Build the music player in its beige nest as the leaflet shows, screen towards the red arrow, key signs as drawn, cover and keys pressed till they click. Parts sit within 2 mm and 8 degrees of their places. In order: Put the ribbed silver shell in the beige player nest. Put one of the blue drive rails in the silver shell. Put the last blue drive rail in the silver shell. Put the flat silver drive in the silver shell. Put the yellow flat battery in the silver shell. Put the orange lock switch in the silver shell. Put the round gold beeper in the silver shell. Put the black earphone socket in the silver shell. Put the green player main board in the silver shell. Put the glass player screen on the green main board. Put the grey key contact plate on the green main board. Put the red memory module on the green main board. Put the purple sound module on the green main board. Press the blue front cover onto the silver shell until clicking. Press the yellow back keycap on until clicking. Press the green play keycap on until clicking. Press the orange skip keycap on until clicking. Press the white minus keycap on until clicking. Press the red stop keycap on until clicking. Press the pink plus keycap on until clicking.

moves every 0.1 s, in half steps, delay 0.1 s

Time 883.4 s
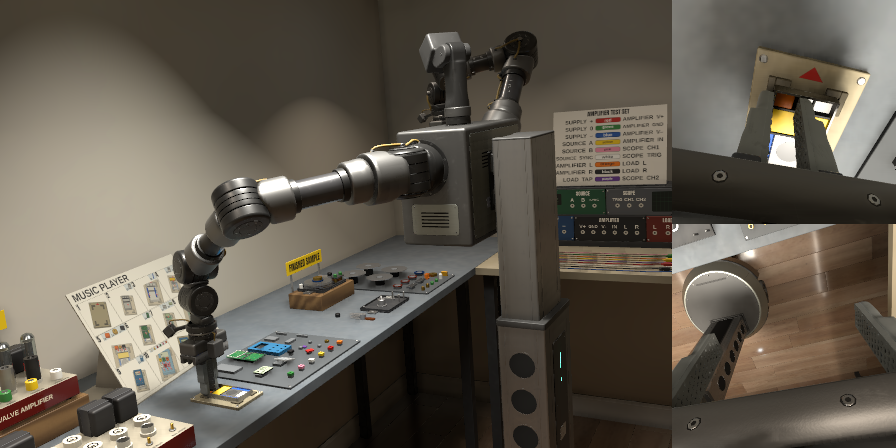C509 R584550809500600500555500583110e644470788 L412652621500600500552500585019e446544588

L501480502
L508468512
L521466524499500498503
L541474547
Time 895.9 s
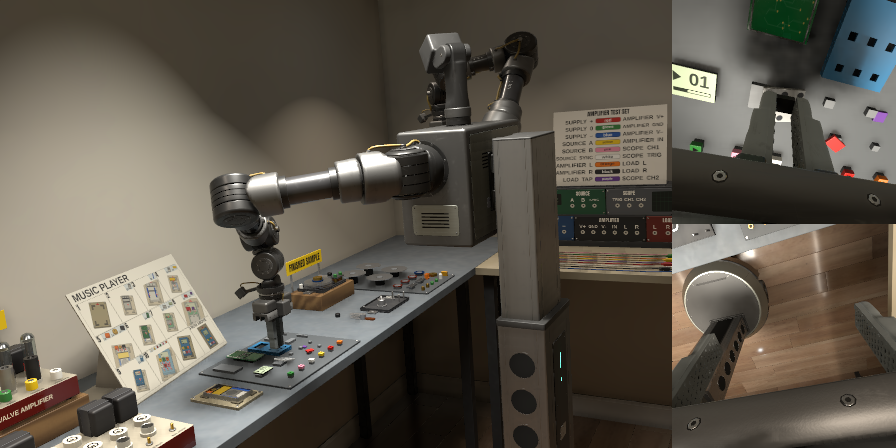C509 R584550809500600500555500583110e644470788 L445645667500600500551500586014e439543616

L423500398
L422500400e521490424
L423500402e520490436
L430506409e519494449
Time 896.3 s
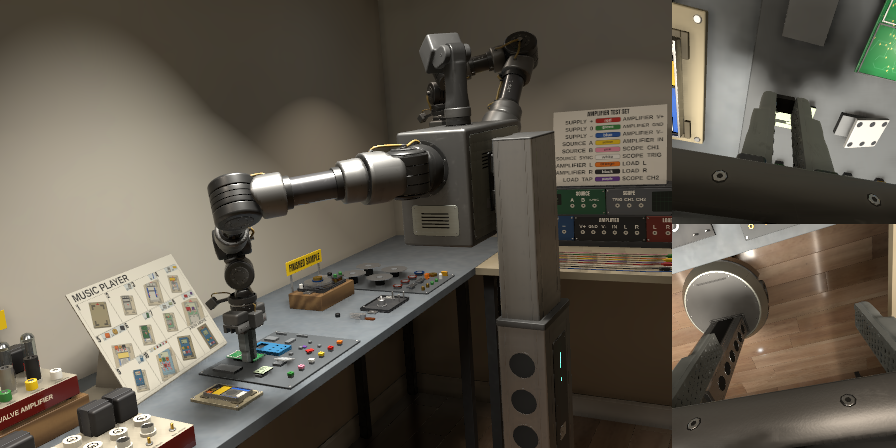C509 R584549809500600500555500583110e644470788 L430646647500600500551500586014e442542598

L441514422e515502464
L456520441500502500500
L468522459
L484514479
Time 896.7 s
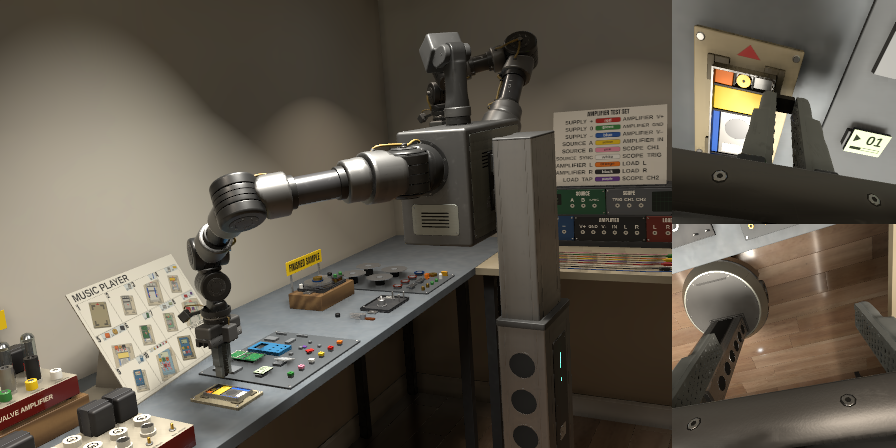C509 R584550809500600500555500583110e644470788 L418648631500600500552500586014e445542591

L493508493
hold
hold
L500500500
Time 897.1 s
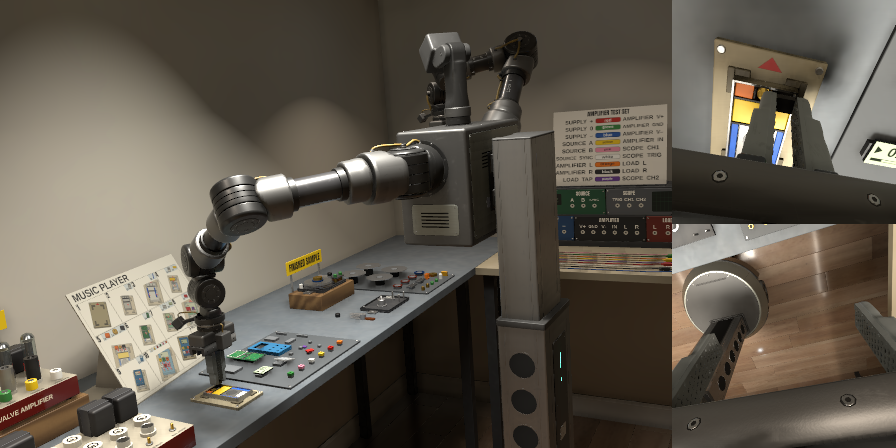C509 R584549809500600500555500583110e644470788 L416650629501600500552500585014e445543590

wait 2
L502504499
L502506499
L502508499
L500508500
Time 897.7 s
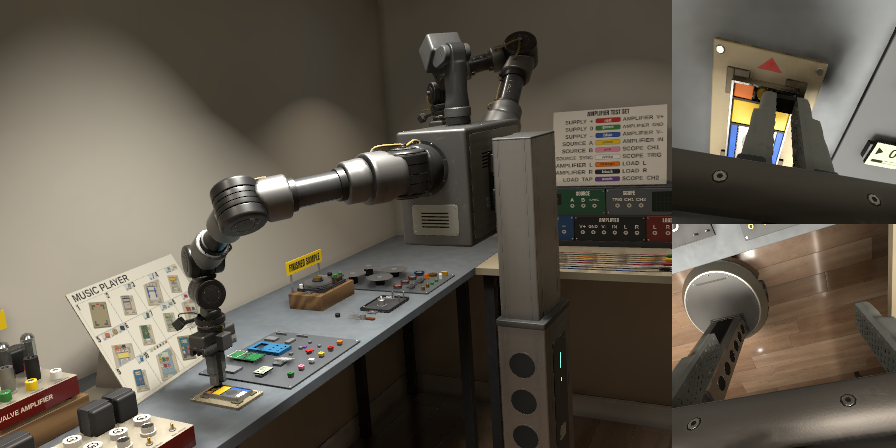C509 R584550809500600500555500583110e644470788 L416651629500600500552500585014e445543590

hold
L500504500
hold
hold
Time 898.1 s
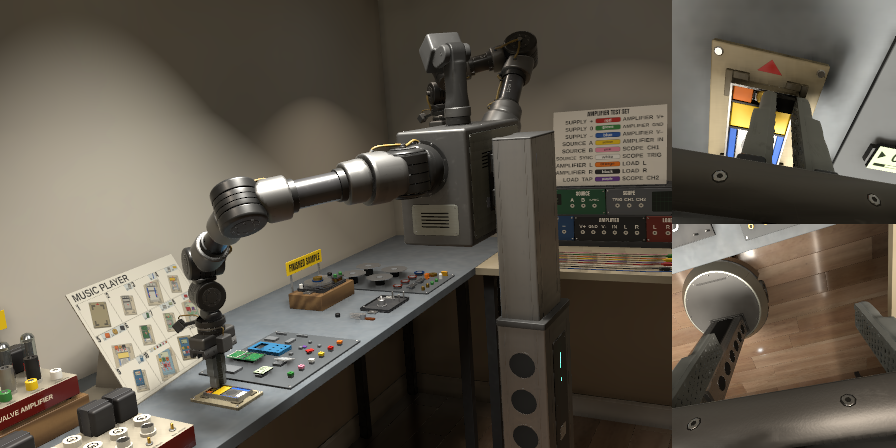C509 R584550809500600500555500583110e644470788 L416652629500600500552500585014e445544591

hold
L500500500500500500504
hold
hold
hold
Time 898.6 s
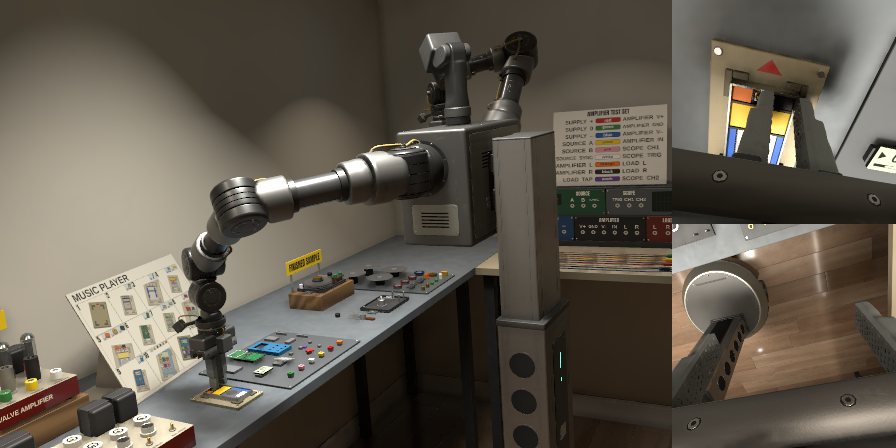C509 R584550809500600500555500583110e644470788 L416652629500600500552500585018e445544591

L500494500
L500486500
L500480500
L502478499
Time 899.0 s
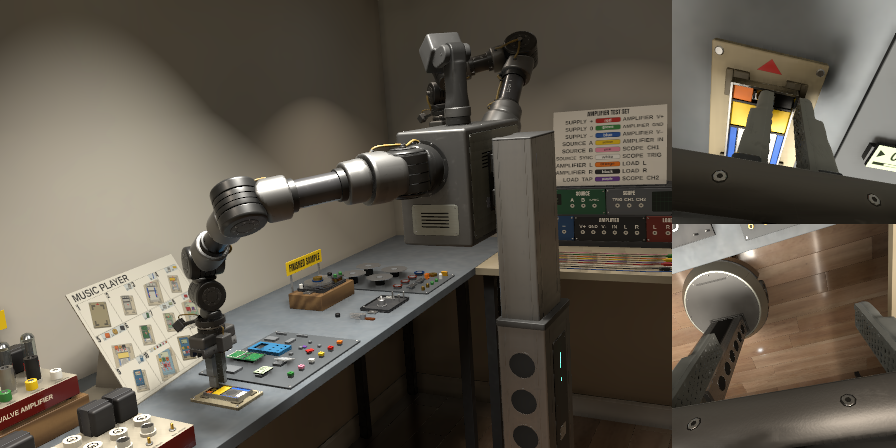C509 R584550809500600500555500583110e644470788 L416651629500600500552500585018e445543590

L500482500
L500488500
hold
L500498500
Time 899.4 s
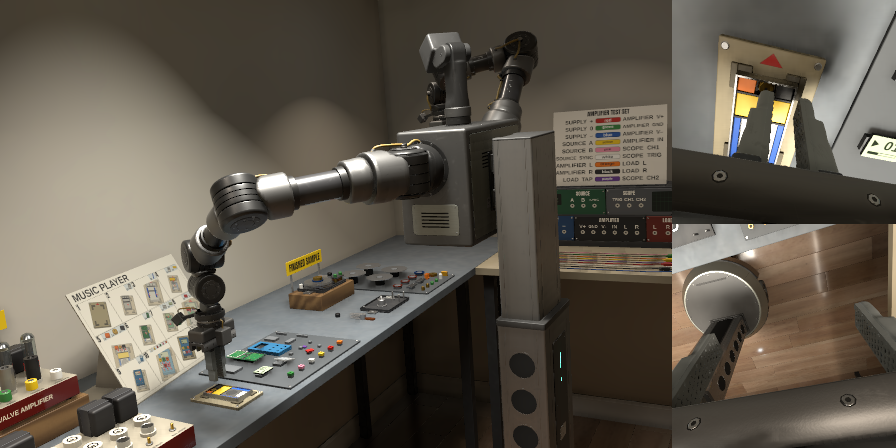C509 R584550809500600500555500583110e644470788 L416647628500600500552500585018e445542589

hold
hold
L500492500
L501488502500496500500
L502488511500486500500
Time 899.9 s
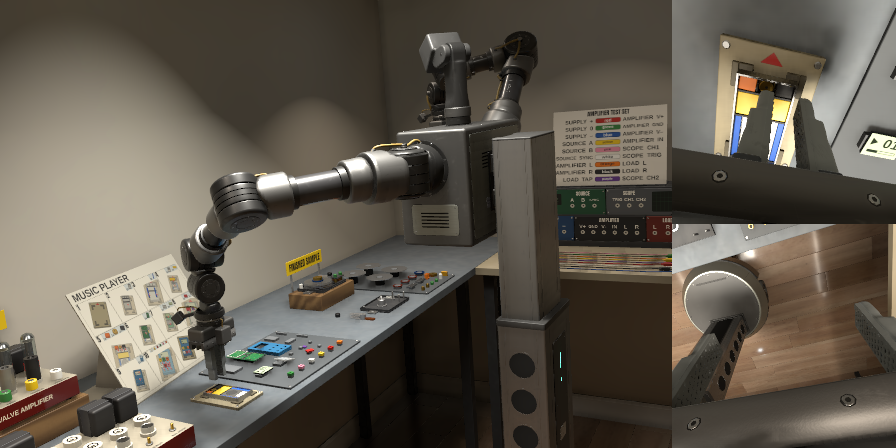C509 R584550809500600500555500583110e644470788 L416646628500600500552500585018e446541589

L504494521500470500512
L507498543498452501500
L510502563498438501500
L515502584500430500500e480510557
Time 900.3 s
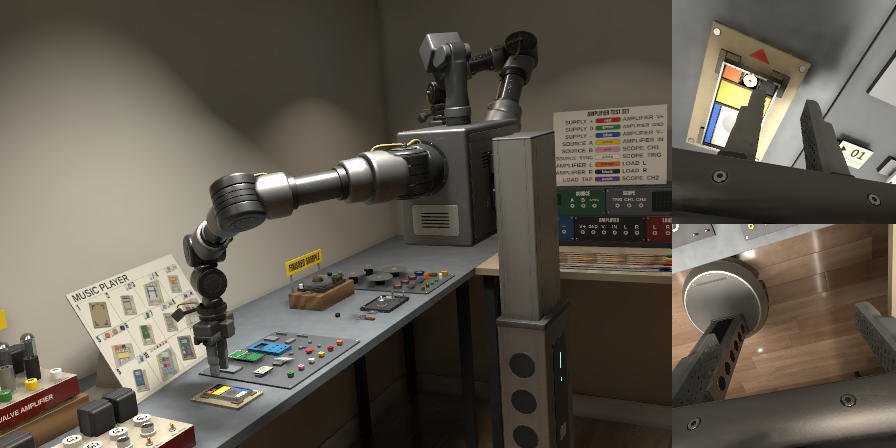C509 R584549809500600500555500583110e644470788 L417645634500600500530500595030e445542591

L516500593500428500500e480512564
L517498599500426500500e479510574
L517500599500426500500
L519498600500426500500
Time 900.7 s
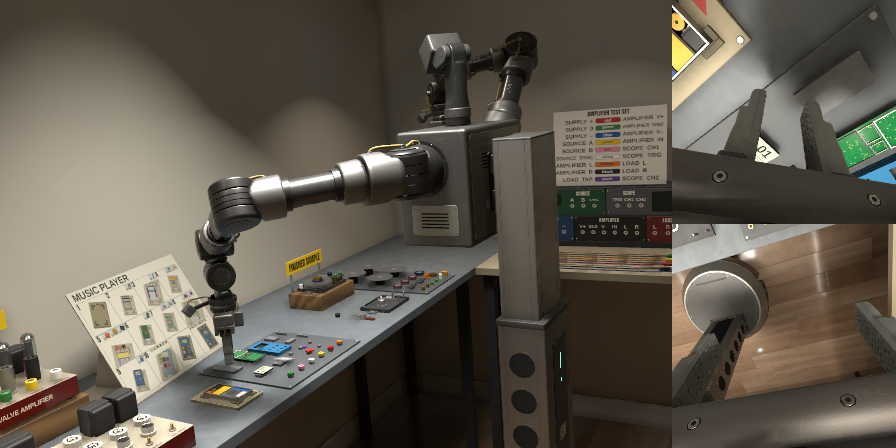C509 R584549809500600500555500583110e644470788 L420645652500600499482500598030e441544603

L517502599500426500500
L515500588500428500500
L513502578500428500500
L510506555500436500500
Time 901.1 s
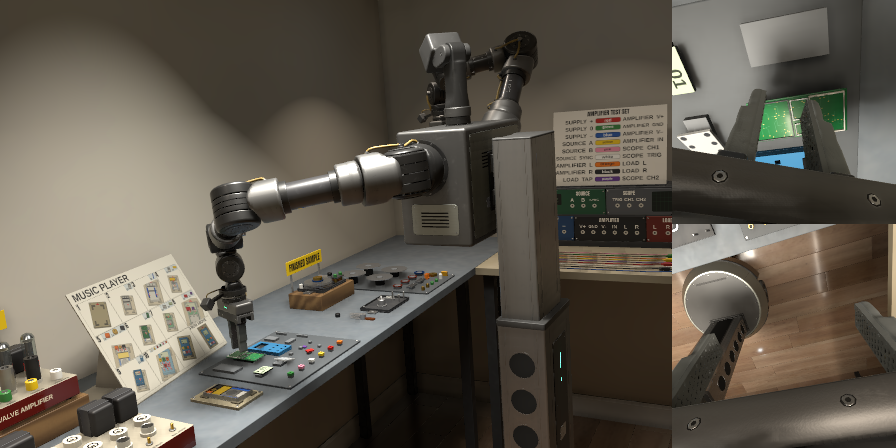C509 R584550809500600500555500583110e644470788 L424646671500600499437500578030e439548618

L507510539501446502500
L503510519503464501500
L501508509500482500500
L500504500500494500500
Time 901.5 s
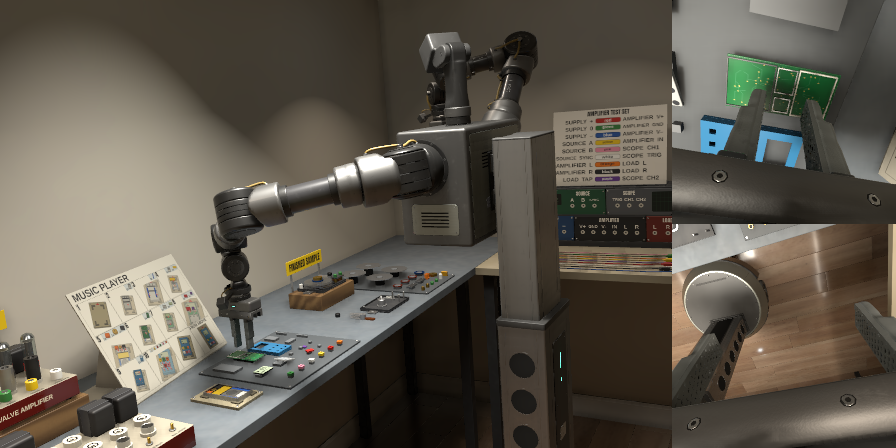C509 R584550809500600500555500583110e644470788 L425647678500600500416500554030e439551625

hold
hold
hold
L501510497
L501520497
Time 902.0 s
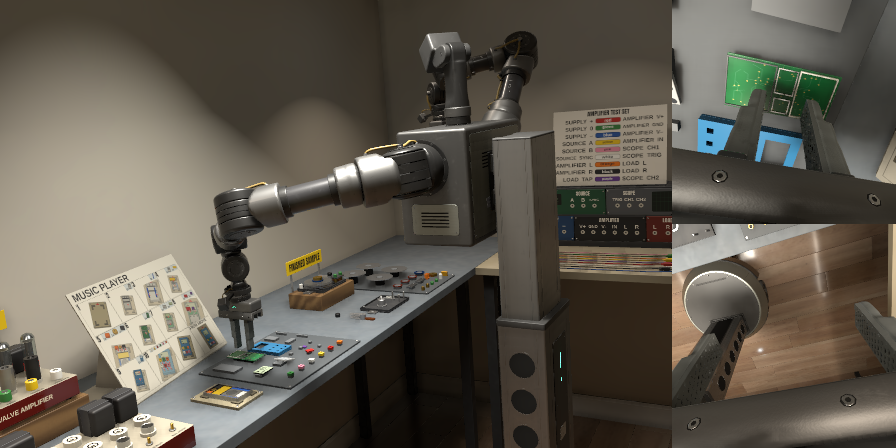C509 R584550809500600500555500583110e644470788 L425648678500600500415500552030e439552625

L501522497
L500518500
L500514500500498500500
L500510500
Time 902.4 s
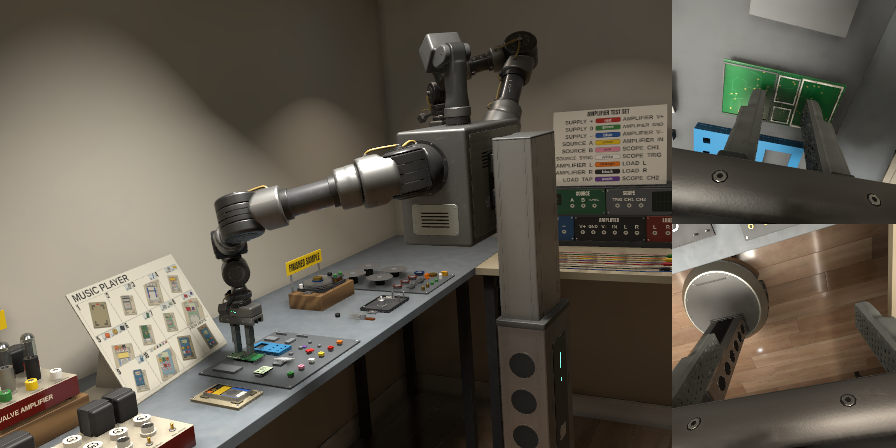C509 R584550809500600500555500583110e644470788 L425651677500600500415500553030e440554626

hold
hold
L500500500500500500489
hold
hold
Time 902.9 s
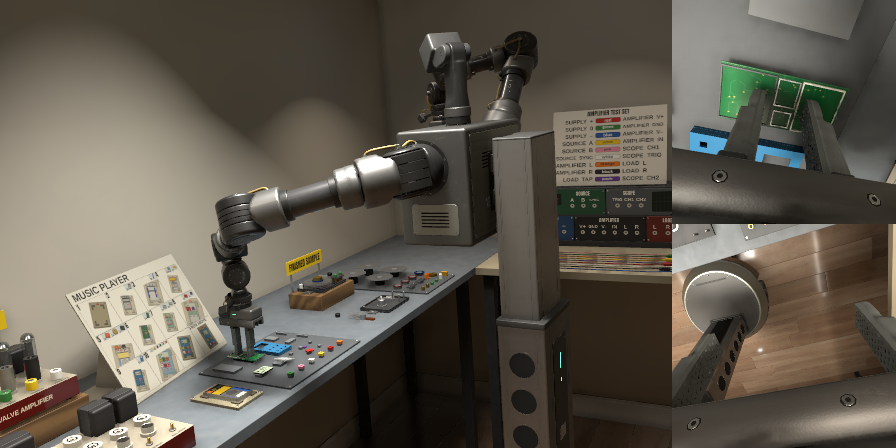C509 R584550809500600500555500583110e644470788 L425653677500600500414500552030e440555626

hold
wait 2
L500492500
L501480497
L500468486e497476481
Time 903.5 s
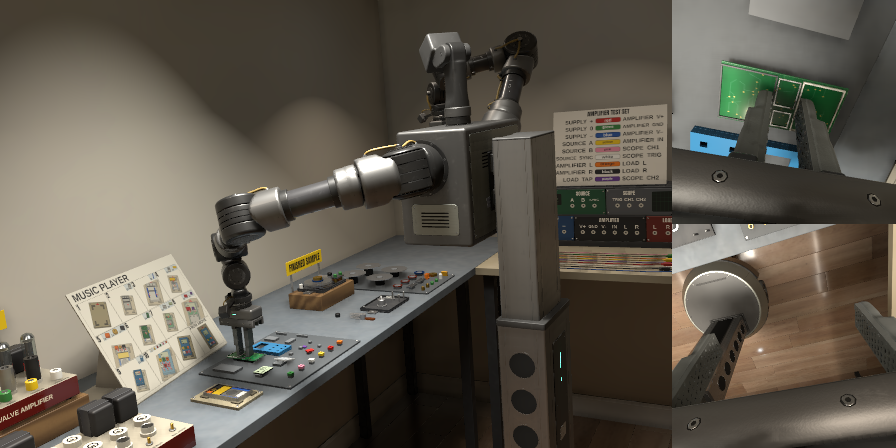C509 R584550809500600500555500583110e644470788 L425652677500600500414500552021e440555626

L498464468e497472463
L497472437e499474441
L497486408
L495496381
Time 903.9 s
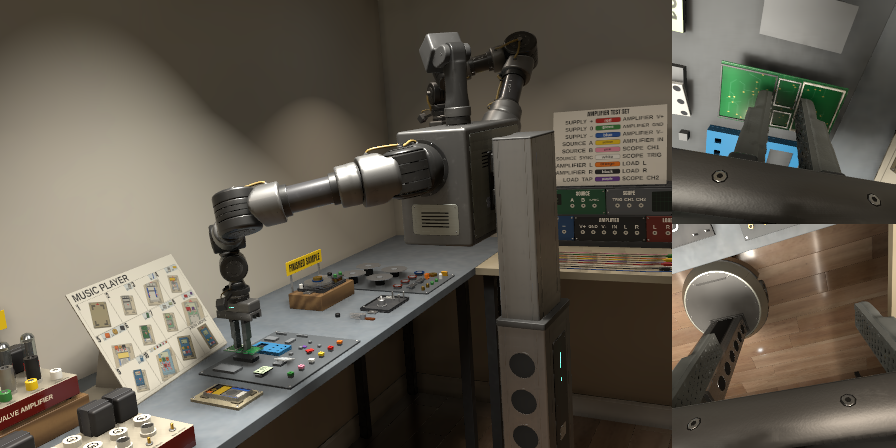C509 R584550809500600500555500583110e644470788 L424646672500600500415500552021e439550619

L494498365
L493500356
L496502356
L496508371
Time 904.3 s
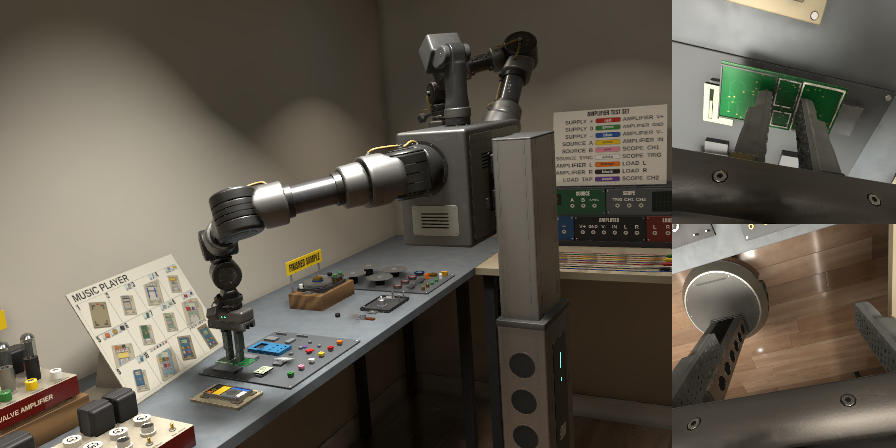C509 R584549809500600500555500583110e644470788 L423645646500600500414500552021e443548597

L496516390e536490424
L497522416
L497522442
L497516471
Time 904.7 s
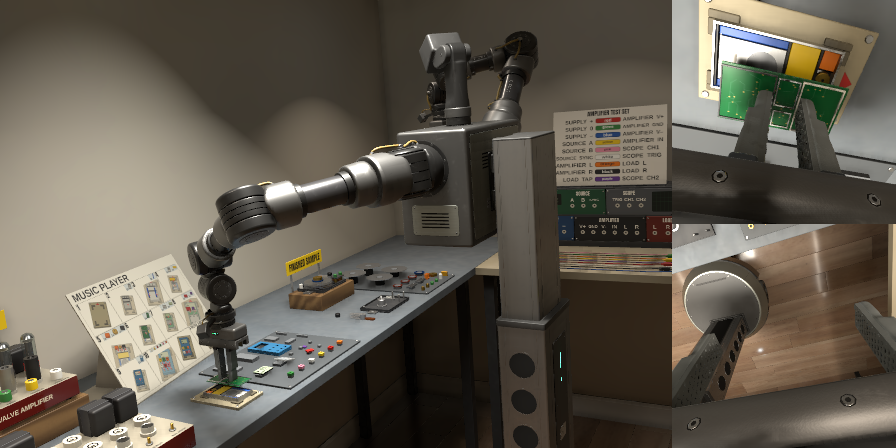C509 R584549809500600500555500583110e644470788 L422648624500600500415500552021e450547581

L499510488
hold
hold
hold
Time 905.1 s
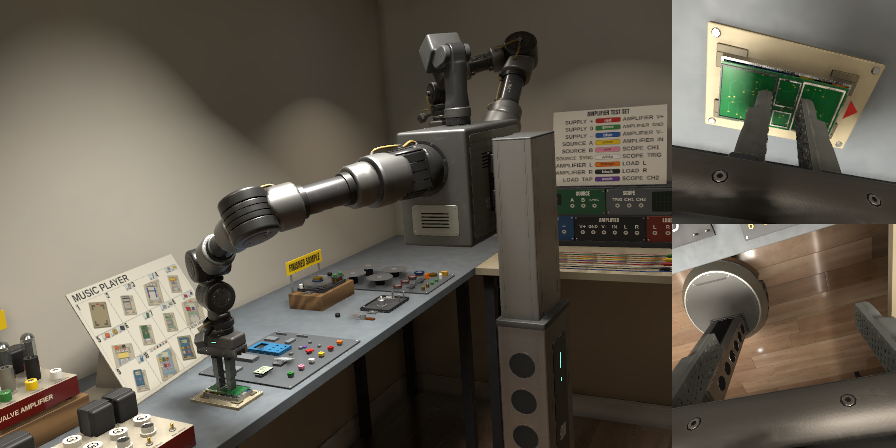C509 R584550809500600500555500583110e644470788 L422651620500600500415500552021e451548579

L498502501
L498506501
L499508503
L501506502
L500504500
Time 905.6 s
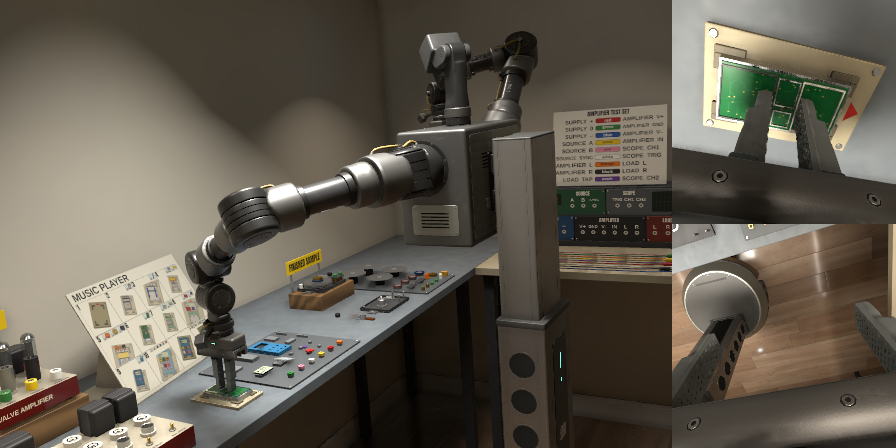C509 R584550809500600500555500583110e644470788 L422652620500600500414500552021e451548579

hold
L500502500
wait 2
L500500500500500500505
hold
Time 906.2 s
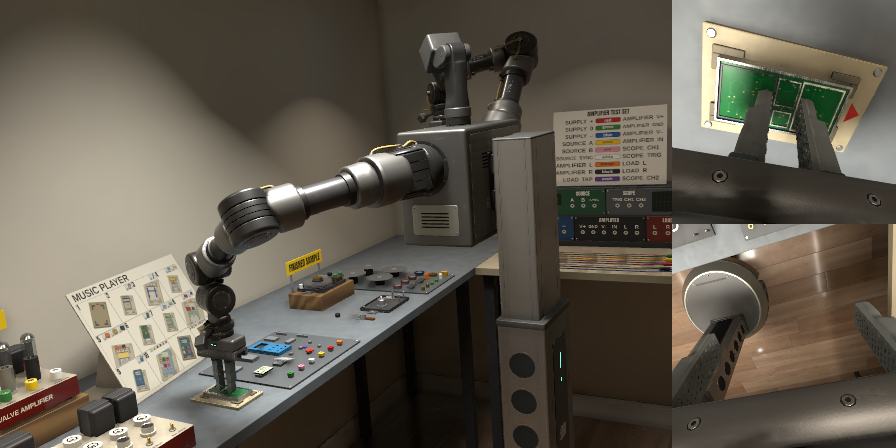C509 R584549809500600500555500583110e644470788 L422652620500600500414500552021e451548579

hold
hold
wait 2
L500490500
L501480502500502500500
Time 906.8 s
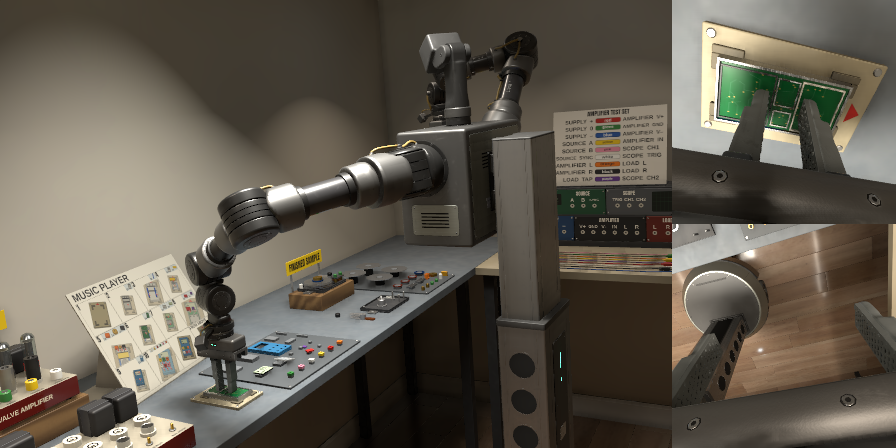C509 R584550809500600500555500583110e644470788 L422652620500600500414500552026e451548579

L503468505500514500500
L508466512500528500525
L517474525500548500500
L523486538500564500500
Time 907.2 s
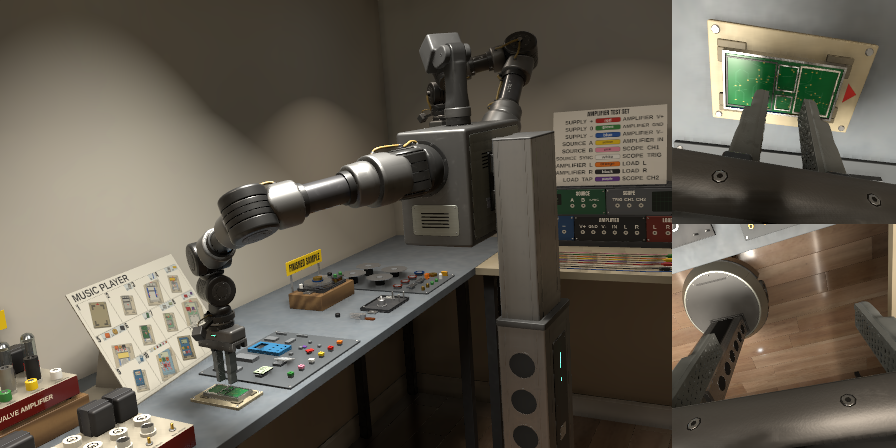C509 R584549809500600500555500583110e644470788 L423646622500600500422500562032e451546578

L530496549500574500500
L532500556500574500500
L533500557500572500500
L534500559499574498500e478494543
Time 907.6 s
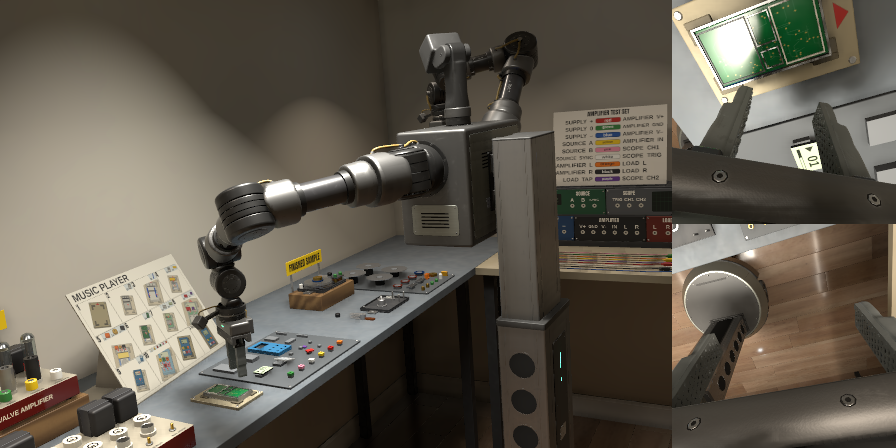C509 R584550809500600500555500583110e644470788 L428646631500600500460500592051e449546582

L536498558500572500500
L535498561500574500500
L533500553500572500500
L528502546500572500500
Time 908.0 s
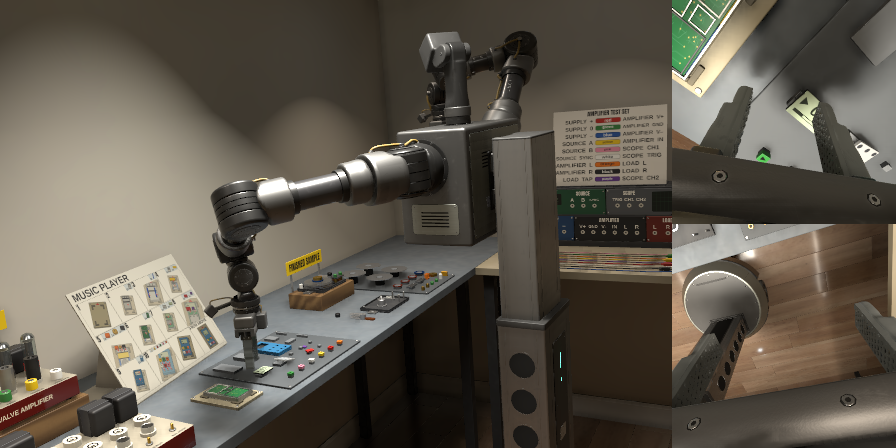C509 R584550809500600500555500583110e644470788 L435645643500600500509500600051e445545590

L521510532502566499500
L514516522501554497500
L508514512499536498500
L503508505500518500500
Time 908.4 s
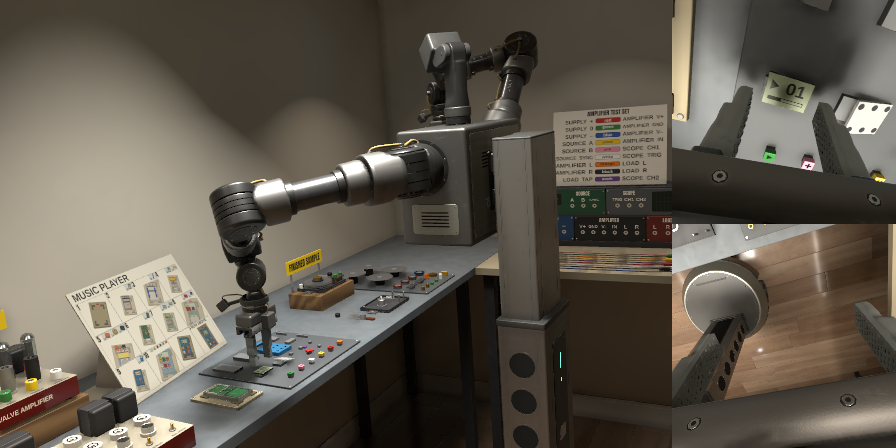C509 R584550809500600500555500583110e644470788 L439647649500600500549500587051e443546596

hold
hold
L500500500500500500500
hold
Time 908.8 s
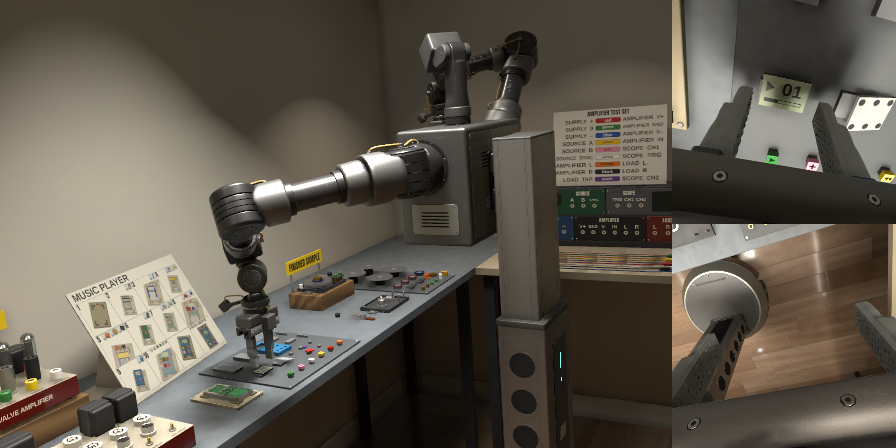C509 R584550809500600500555500583110e644470788 L440648649500600500553500585051e443547597

hold
L500510500
L500518500e498506508
L500522500e498508508
L500520500e499508506
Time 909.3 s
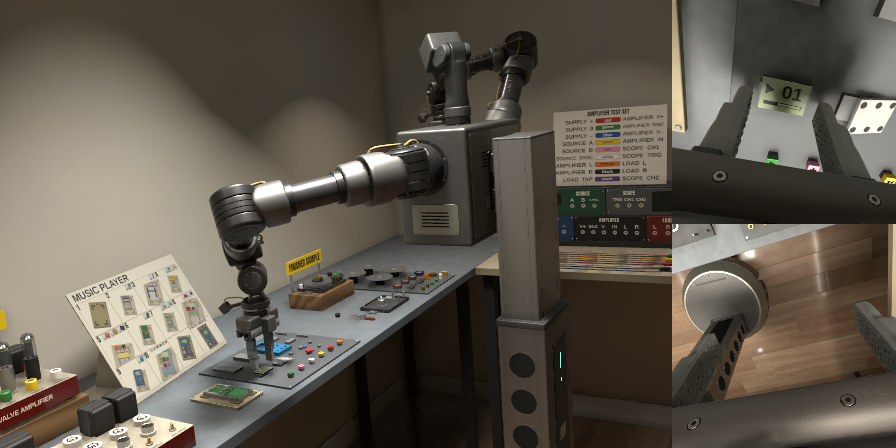C509 R584550809500600500555500583110e644470788 L440650649500600500553500585051e443548598

L502516499e499508503
L500510500
hold
hold
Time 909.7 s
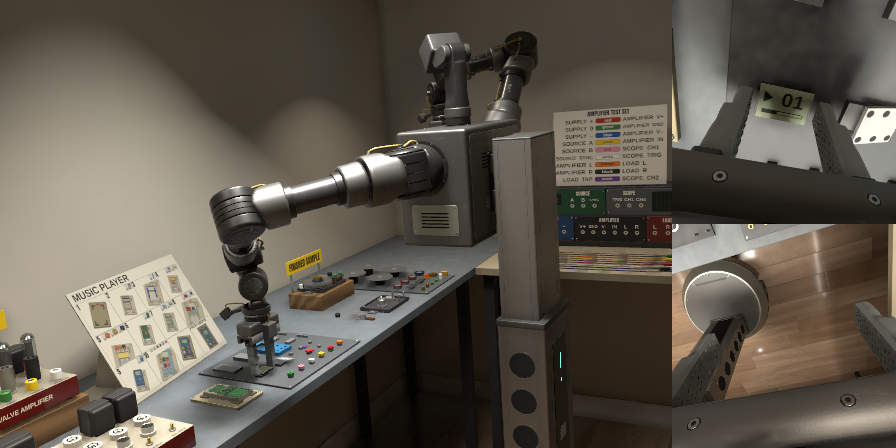C509 R584550809500600500555500583110e644470788 L440653649500600500553500585051e443549599

hold
L500500500500500500489
hold
hold
hold
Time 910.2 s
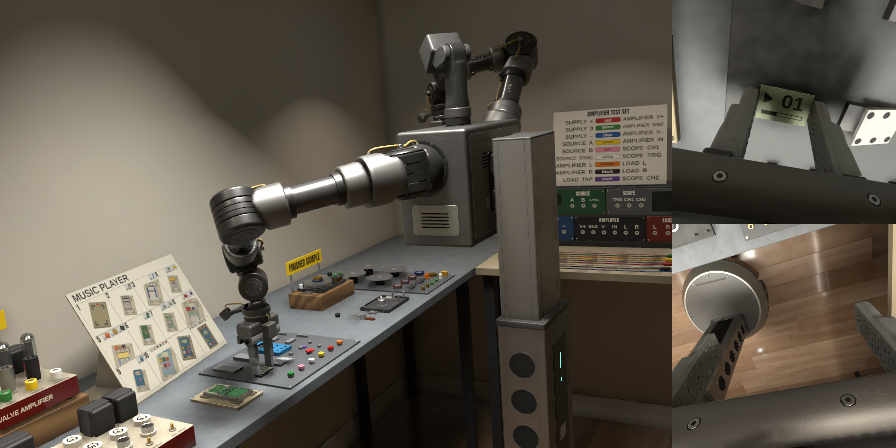C509 R584549809500600500555500583110e644470788 L440653649500600500553500585042e443549599

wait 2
L500490500
L499480498
L489468488
L477464472
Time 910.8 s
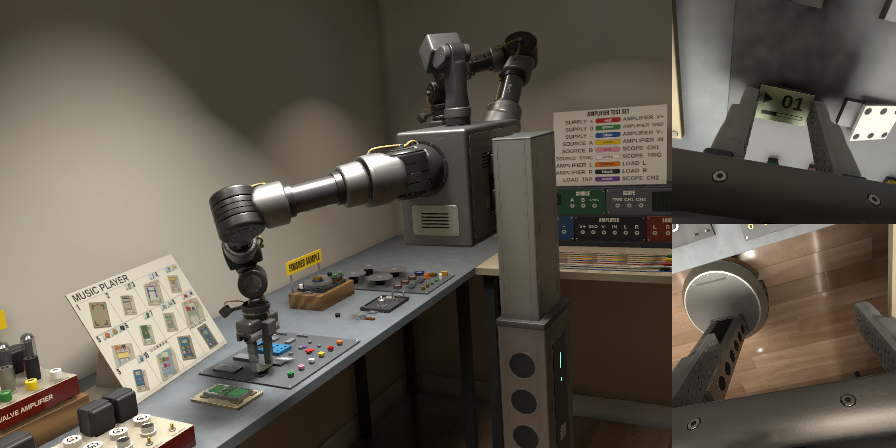C509 R584550809500600500555500583110e644470788 L439651649500600500553500585042e443548599

L451470444
L430482419500498500500
L416498407
L418508408e516494463
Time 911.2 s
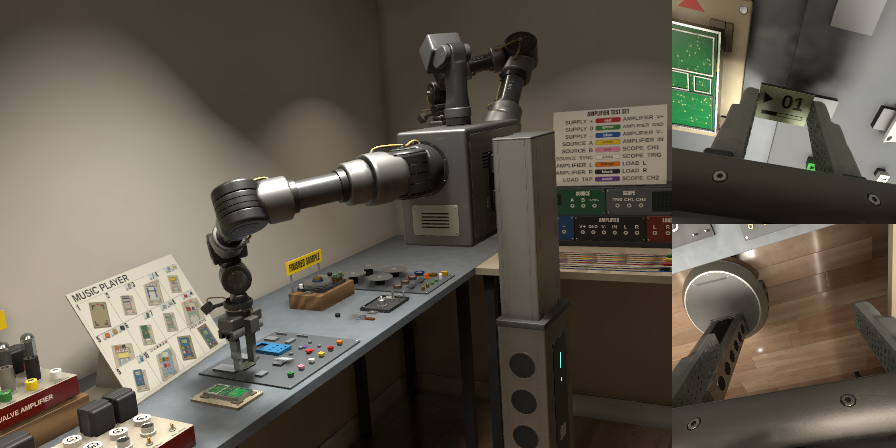C509 R584550809500600500555500583110e644470788 L429646637500600500552500585042e445544590

L433518424e512496478
L453518447
L477516472
L489508491
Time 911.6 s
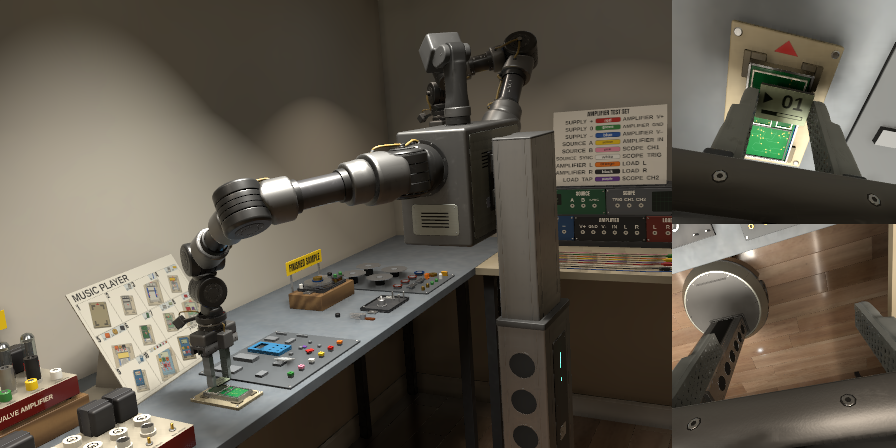C509 R584549809500600500555500583110e644470788 L417649624500600500552500585042e448544585

hold
L500500500
L503500501500498500500
hold
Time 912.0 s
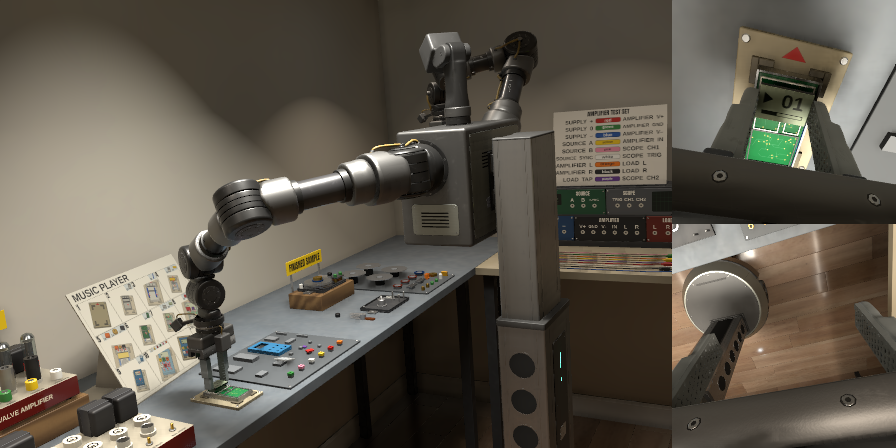C509 R584550809500600500555500583110e644470788 L416650623500600500552500585042e447545585

L500500500
L500502500
L500506500
L501508502
L499510503
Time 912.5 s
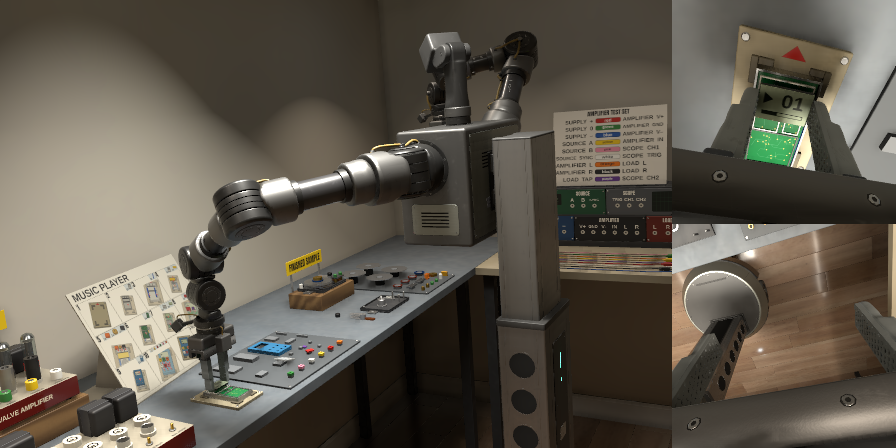C509 R584550809500600500555500583110e644470788 L416650623500600500552500586042e447545585

L498508501
L500506500
hold
hold
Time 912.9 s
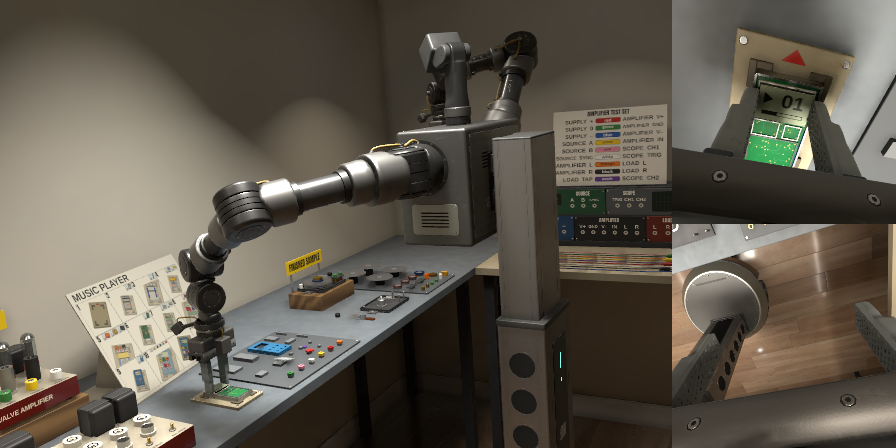C509 R584550809500600500555500583110e644470788 L416652624500600500552500586042e447546586

hold
L500500500500500500505
hold
hold
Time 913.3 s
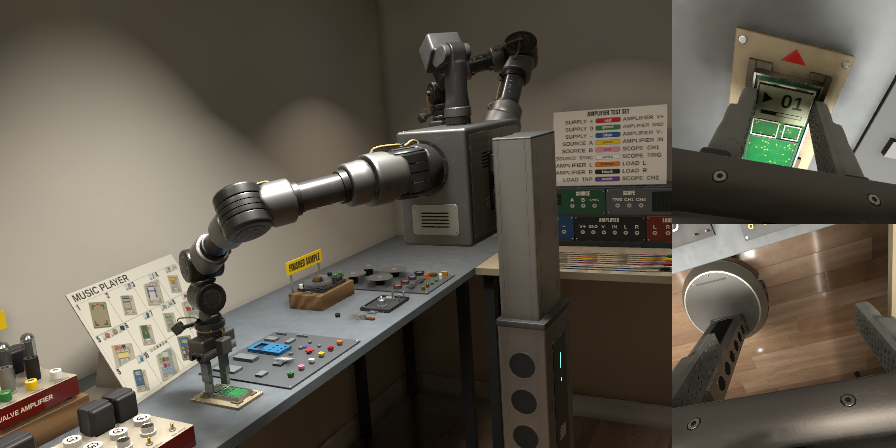C509 R584550809500600500555500583110e644470788 L416652624500600500552500586047e447546586

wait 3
L500492500
L501480502500498500500
L506468508501486502500
L515464519502470506500
